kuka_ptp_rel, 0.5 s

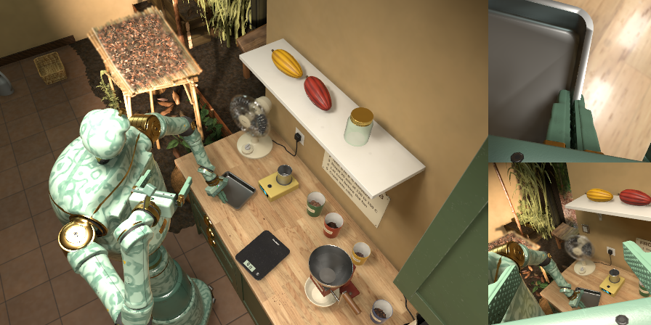R joints 80 36 -18 117 -86 86 -23, 285 -84 895, -1 98 -21, 100 1 3, 110. L joints 11 52 -85 60 -112 -15 2, 235 417 26, 45 -21 -87, -42 -91 0, 3. Torso joints 724. Camera 685 -661 1787, -19 60 -78, 97 26 -3

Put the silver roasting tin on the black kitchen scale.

R: PTP_REL {A1 0.15, A2 0.02, A3 0.04, A4 -0.17, A5 0.07, A6 0.11, A7 -0.05}
L: PTP_REL {A1 -19.74, A2 4.12, A3 34.42, A4 16.38, A5 -0.34, A6 18.18, A7 -24.37}
L: GRIP(0.3)
SET_torso({t1 -1.1})
